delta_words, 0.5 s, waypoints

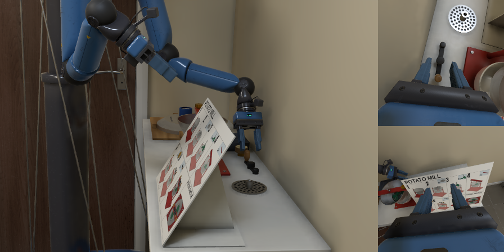R -42 174 1167, 77 64 7, 9 0 -100, 47. L 230 469 1513, 9 83 -55, -98 -1 -17, 46. Base. Camera 537, 1 26 97, 100 -4 0

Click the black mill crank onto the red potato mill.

R right 0 L right 6 down 48 near 25 tipright 1 B500500500
